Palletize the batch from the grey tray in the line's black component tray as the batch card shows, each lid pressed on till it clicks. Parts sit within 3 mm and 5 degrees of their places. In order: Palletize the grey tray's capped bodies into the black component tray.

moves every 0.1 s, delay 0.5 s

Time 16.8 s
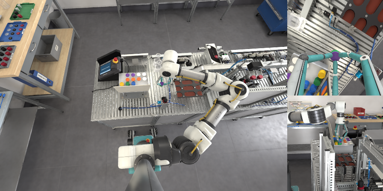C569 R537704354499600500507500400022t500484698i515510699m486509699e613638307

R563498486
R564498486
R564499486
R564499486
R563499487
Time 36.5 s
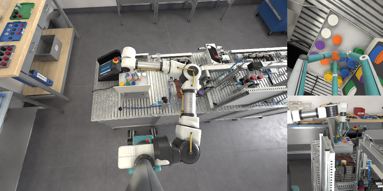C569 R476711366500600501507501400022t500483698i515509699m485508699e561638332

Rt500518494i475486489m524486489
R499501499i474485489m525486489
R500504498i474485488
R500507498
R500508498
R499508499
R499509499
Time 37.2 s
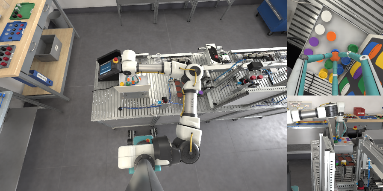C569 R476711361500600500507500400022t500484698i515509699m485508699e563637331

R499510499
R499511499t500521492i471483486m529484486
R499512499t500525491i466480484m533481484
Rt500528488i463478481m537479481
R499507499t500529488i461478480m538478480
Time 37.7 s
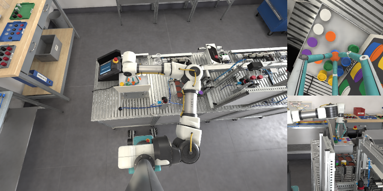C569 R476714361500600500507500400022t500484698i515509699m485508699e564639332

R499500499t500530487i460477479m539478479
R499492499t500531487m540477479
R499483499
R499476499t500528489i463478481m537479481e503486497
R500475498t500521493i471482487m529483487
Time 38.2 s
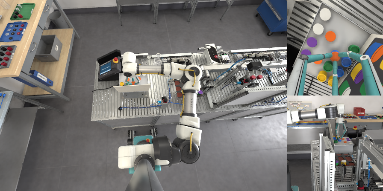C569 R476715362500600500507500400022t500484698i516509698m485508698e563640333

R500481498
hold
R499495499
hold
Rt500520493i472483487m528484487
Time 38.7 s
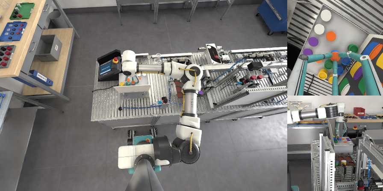C569 R476711361500600500507500400022t500484698i515510699m485509699e563638331

hold
R505499499
R515499499
R531498500
R546498501
R558498501e552502485
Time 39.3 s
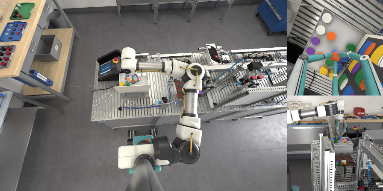C569 R476706361500600500507500400022t500484698i515509699m485509699e563635331

R563498501e555501481
R565498501e554501478
R564498501
R564498501
R564498501
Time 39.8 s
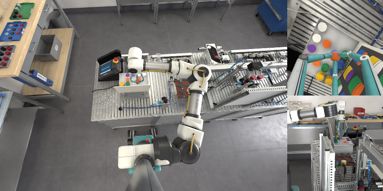C569 R488706361500600500507500400022t500484698i515509699m485509699e572635329

R565498501e545505470
R565498501
R565497501
R565497501
R565498502
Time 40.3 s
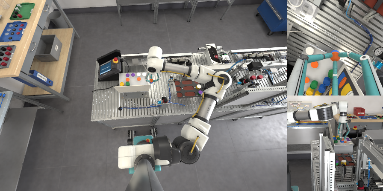C569 R516706362499600500507500400022t500484698i515509699m485509699e595637320

R565498502e531508467
R564498502e528505467
R564497501
R564497501
R565498501
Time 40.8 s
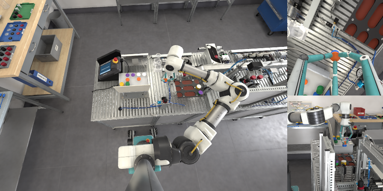C569 R545705363499600500507500400022t500484698i515509699m485509699e614639306

R565498501
R565497501
R564498501e513503478
R563500501
R554505501
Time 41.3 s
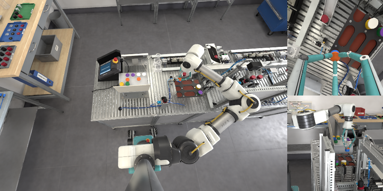C569 R574705365499600500507500400022t500484698i515509699m485509699e626643292

R540511500
R523515500
R510515499
R502512499
R499509499
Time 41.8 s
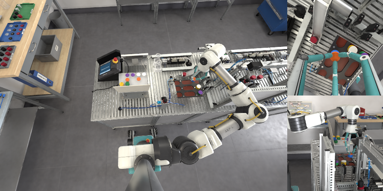C569 R602705366499600500507500400022t500484698i515509699m485509699e632645280

R497507499
R497506499
R497504499
hold
hold
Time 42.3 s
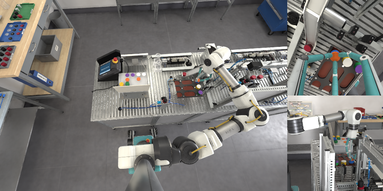C569 R611711366500600500507500400022t500484698i515509699m485509699e634647277

Rt500521492i470482486m529483486
Rt500516495i477486491m522487491
R499499499t500504499i491494497m509495497
R499498499t500497501i501500500m499501500
R498496499t500496502i502501501m497502501
R493490500t500495502i503502501
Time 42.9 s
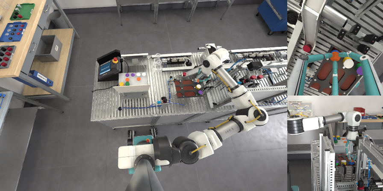C569 R610713366500600500507500400022t500484698i515509699m485509699e634648277

R484483501t500498501
R466483504i501501500
R449488506e489492521
R437494508e485491527
R433497509
R432499508
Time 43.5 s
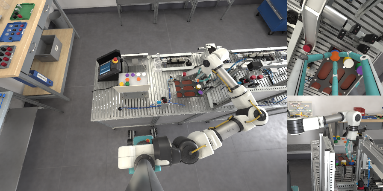C569 R610713366500600500507500400027t500480700i517510700m483510700e634648277

R431499508
R431499509
R431498509e472495535
R432499509e469493535
R432499509e467494534
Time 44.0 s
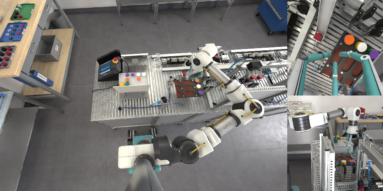C569 R589709370500600500507500400029t500479700i518511700m482510700e629645287

R432498509e464495534
R432498508e461495533
R432499508e457496533
R432498509e455496531
R432499508e452498530
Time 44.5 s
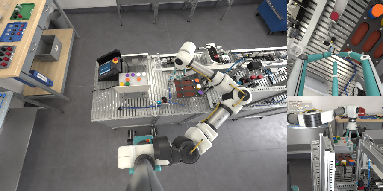C569 R560709373501600500507500400029t500479700i518511700m482510700e617642302

R432499509e451499527
R432498509e448499525
R432499508e445499523
R433502508
R436506508
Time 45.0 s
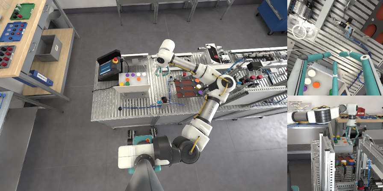C569 R530709378501600500507499400029t500479700i518511700m482510700e599640318

R449511506
R465515504
R483512501
hold
hold
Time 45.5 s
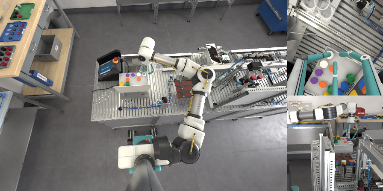C569 R501709382500600499507499400029t500479700i518511700m482510700e575638329

hold
R499499499
R499500499
R499505499
R499511499
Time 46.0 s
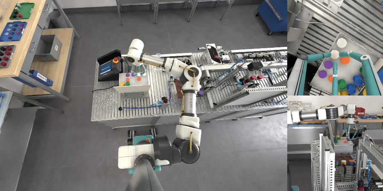C569 R487714384500600500507500400029t500479700i518511700m482510700e563642332

R499514499
R499512499e499506501
R499507499e500503500
Re499500500
hold
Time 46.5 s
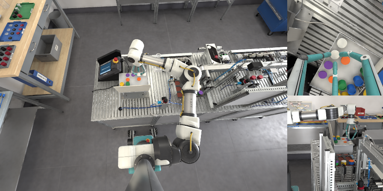C569 R487715384500600500507500400029t500479700i518511700m482510700e563642332

Rt500501500i497498500m501500500
R499500499t500507498i492495498m508495498
R499501499t500508498i491495497m510494497
R499500499t500509498i491495497m510494497
R499499499t500507498i490495497m510494497
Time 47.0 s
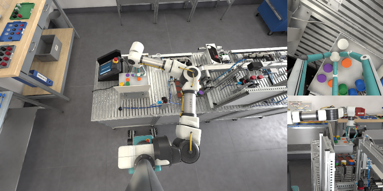C569 R487719384500600500507500400029t500479700i518511700m482510700e563644332

R499491499t500509497i489494496m512493496
R499482496t500510497i487493495m513492495
R495475484t500511497i486492495m515491495
R491475468t500512496i485491494m516490494
R486482452t500513496i483490493m518489493e511487496
R483490442t500514495i482489492m519489492
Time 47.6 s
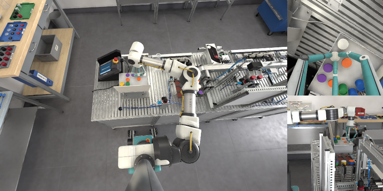C569 R487719385500600500507500400022t500484699i515508699m485509699e563644333

R481497437t500515495i480489492m520488492
R482499438t500516494i479488491m522487491
R485501448e502497499
R488502461
R493502477t500517494i478487490m523486490
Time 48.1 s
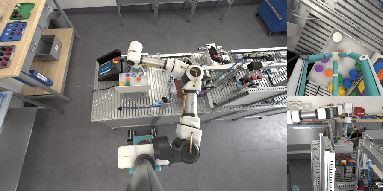C569 R485711376500600500507500400022t500484699i515509699m485509699e566639331

R496501489t500518494i476486490m524485490
Ri476486489m525485489
hold
hold
R499503499
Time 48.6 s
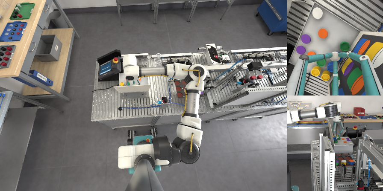C569 R478711352500600501507501400022t500484698i515509699m485509699e567637331

R499507499
R500509499i477486490m524486490
R500508499
R500508499
R499510499
R499511499
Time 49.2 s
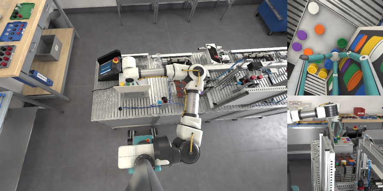C569 R477712350500600500507500400022t500484698i515509699m485509700e567637331

R499512500
R499512500
R499511500t500520492i474484488m527484488
R499505499t500522492i471483487m529482487
R499497499t500523491i469482486m531481486
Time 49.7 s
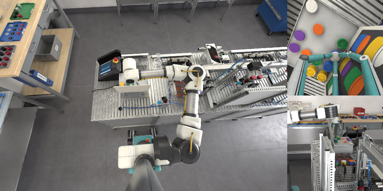C569 R477715350500600500507500400022t500484698i515509699m485510699e567639332

R499488499t500527489i465479482m536478482
R499480499t500528489i464479482
R499475501t500527489i465479482e501484497
R499477503e499488498
R499485503i466479483m535479482e501491498
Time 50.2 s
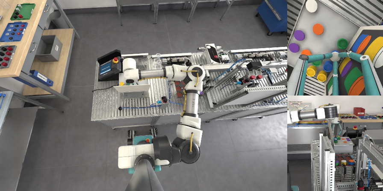C569 R477715351500600500507500400022t500484698i515509699m485510699e566640333

R499492501e502497499
Re501501500
hold
hold
R510498500
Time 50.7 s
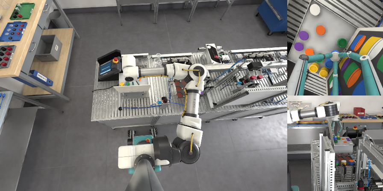C569 R477708350500600500507500400022t500485698i515510699m485510699e567635331

R524498501
R543497504e541500489
R556497505
R564496506
R567496506
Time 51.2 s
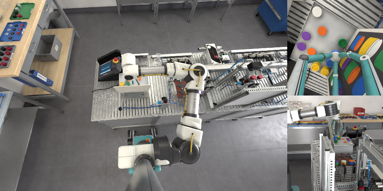C569 R477706351500600500507500400022t500485698i515510699m485510699e567634330

R567496505e555504473
R567496503
R567496499
R567497495
R567498491
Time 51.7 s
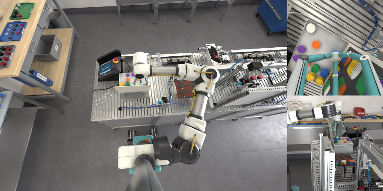C569 R496705353500600500507500400022t500485698i515510699m485510699e584635325

R567498487e548509456
R566498484e545507453
R566498482e542508450
R565499481e538511449
R565499481e537513446
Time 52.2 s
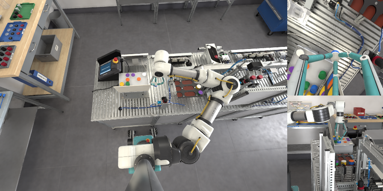C569 R525705354499600500507500400022t500485698i515510699m485510699e607638312

R565499480e531514446
R565499480e529514445
R565500481
R561503482
R549509485
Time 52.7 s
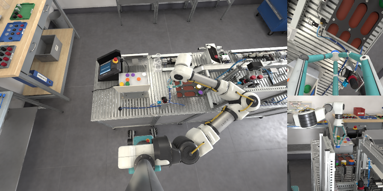C569 R555704348499600500507500400022t500485698i515510699m485510699e626641291

R533515490
R516516495
R505514497
R500510499
R499508499
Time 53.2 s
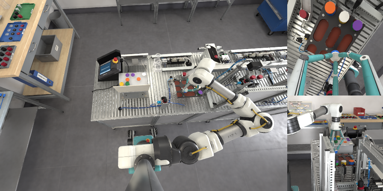C569 R583705340499600500507500400022t500485698i515510699m485510699e638647268

R499507499
R499505499
hold
hold
hold
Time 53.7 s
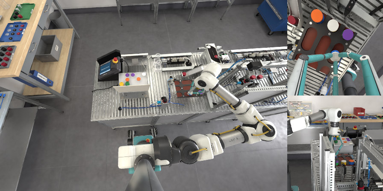C569 R592711338500600500507500400022t500485698i515510699m485510699e640650261

Rt500523491i468481485m532480485
Rt500512496i481489493m519488493
Rt500499500i497497499m503497499
R499498499t500495501i502501500m497500500
R496494500t500495502i503501501
R491486501t500496502i503502501
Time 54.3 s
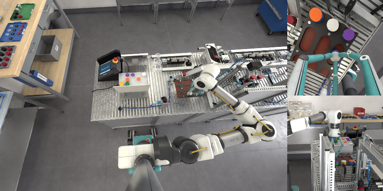C569 R592714338500600500507500400022t500485698i515509699m485510699e640651261

R478482505t500499501
R461485510
R445491514e486489542
R437496516e481487549
R435498516e478487549
R435499515
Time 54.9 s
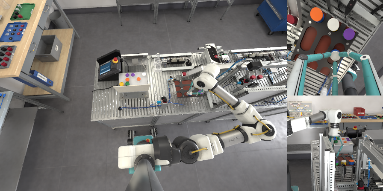C569 R591712338500600500507500400028t500479700i518510700m482510699e640650261

R435499516
R434499516
R435499516e464490547
R435498516
R435498516
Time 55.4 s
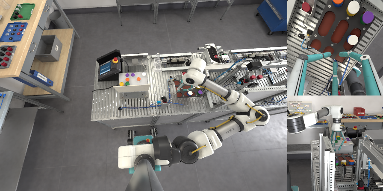C569 R569709344501600500507500400029t500479700i518510700m482510699e633645280

R435499515
R435499515
R435499515e452495535
R435498515e450495532
R434498515e448495529
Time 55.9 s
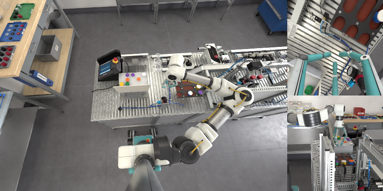C569 R541709352501600500507499400029t500479700i518510700m482510699e617641302

R435499515e444497527
R435499515
R435499515
R435499515
R435501515e438503514
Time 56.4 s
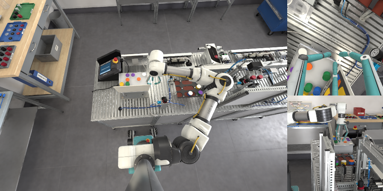C569 R513708359500600499507499400029t500479700i518510700m482510699e596638319

R436504514e438502510
R445509512
R460514508
R476514505
hold
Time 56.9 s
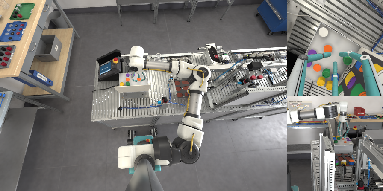C569 R485708366501600499507499400029t500479700i518510700m482510699e569637330

R497503500
hold
hold
R499499499
R499502499
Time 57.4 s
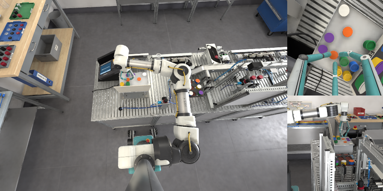C569 R465713371501600499507499400029t500479700i518510700m482510699e549639333

R499508499
R499513498
R498513498
R498509499
R499505499
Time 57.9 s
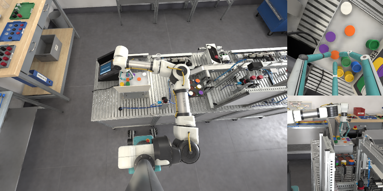C569 R464714371500600500507500400029t500479700i518510700m482510699e548640333

hold
hold
Rt500503499i498499499m501500500
Rt500509497i490494497m509495497
hold
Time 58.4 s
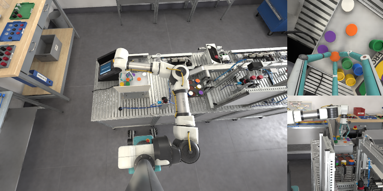C569 R464719371500600500507500400029t500479700i518510700m482510699e548643333

hold
R499496499t500506498i492495497m507496498
R499488499t500507498i490494497m509495497
R500479492t500508498i489494496m510494497
R501473480t500509497i487493495m512493496
R501478471t500510497i486492495m513492496e511486498
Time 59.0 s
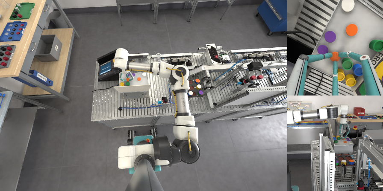C569 R464719371500600500507500400022t500483698i515509699m485509698e548643334

R502489468t500511496i485491494m515491494e512490498
R501498475t500512496i484490494m516490494
R500500485t500513496i482489493m518490493
Rt500515495i481488492m519489492
Ri479487492m520488492
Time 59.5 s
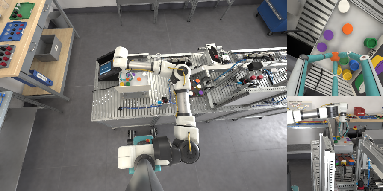C569 R464712367500600500507500400022t500484698i515509699m484509698e549640333

Rt500517494i478486490m522487491
Rt500518494i477486490m523486490
R499501499t500519493i475485489m524486489
R499505499t500520493i474484488m526485489
R499508499t500521492i473483487m527484488
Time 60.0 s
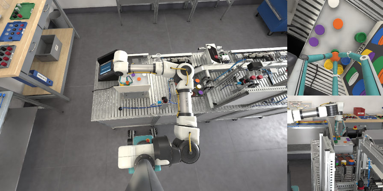C569 R464711360500600500507500400022t500484698i515509699m485509699e552638333

R499508499t500522492i471483486m528483487
R499508499t500523491i470482485m529482486
R499509499t500524491i469481485m531482486
R499510499t500525490i468480484m532481484
R500512499t500526490i466480483m533480484
R500512499t500527489i465479482m534479483
